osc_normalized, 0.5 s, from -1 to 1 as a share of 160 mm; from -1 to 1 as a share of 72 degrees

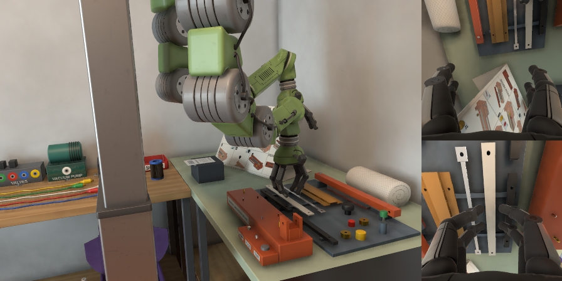R 392 122 56, 0 0 -100, -100 -4 0, 25, tips 18 -21 146, 18 21 147, -18 21 147, -18 -20 147. L 517 317 206, 9 -12 -99, -99 12 -11, 126, tips 18 74 147, 18 -74 147, -18 -74 147, -18 74 147. Base. Camera -116 -852 472, 25 94 -22, 96 -27 -6

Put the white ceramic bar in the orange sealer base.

[0.010, -0.003, -0.126, 0.000, 0.000, 0.000, 0.60, 0.000, 0.000, 0.000, 0.000, 0.000, 0.000, 0.000, 0.000, 0.000, 0.000, 0.000, 0.000, 0.000, 0.000, 0.000, 0.000, 0.000, 0.000, -1.00, 0.000, 0.000, 0.000, 0.000, 0.000, 0.000, 0.000, 0.000, 0.000, 0.000, 0.000, 0.000, 0.000, 0.000, 0.000]
